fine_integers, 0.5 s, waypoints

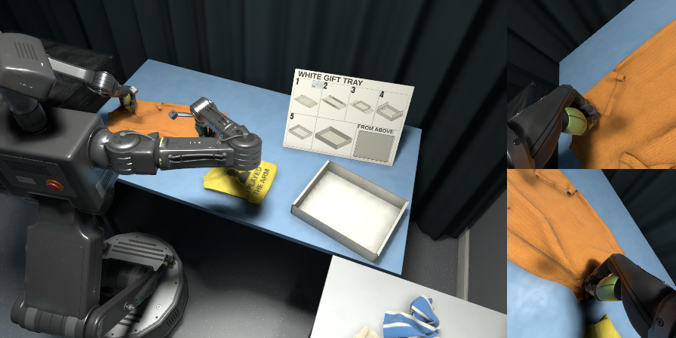R 394 -303 834, -20 -5 -98, 94 27 -21, 0, tips 13 44 124, 22 50 126, 5 54 128, -12 47 122, -27 49 109. L 498 33 840, -7 1 -100, -100 3 7, 0, tips 13 -45 122, 22 -51 126, 3 -51 125, -13 -50 121, -27 -53 109. Base. Camera -549 -674 1892, 62 11 -78, 20 -98 1
39386,-30311,83401,-18118,-23915,2512,0,1340,4394,12424,2218,5032,12570,476,5363,12785,-1246,4681,12177,-2722,4912,10920,49799,3265,84011,21624,-22194,-819,0,1294,-4489,12206,2243,-5069,12582,288,-5113,12549,-1283,-5046,12121,-2716,-5267,10941,0,0,0

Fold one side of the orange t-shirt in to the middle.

39513,-30311,83119,-18126,-23920,2512,0,1946,7932,10489,1843,2972,11506,484,3842,11943,-1244,4729,12172,-2725,4906,10920,50164,3253,83368,21640,-22192,-780,0,1371,-4499,12219,2339,-5149,12576,295,-5095,12547,-1282,-5052,12120,-2723,-5221,10941,-6,8,12
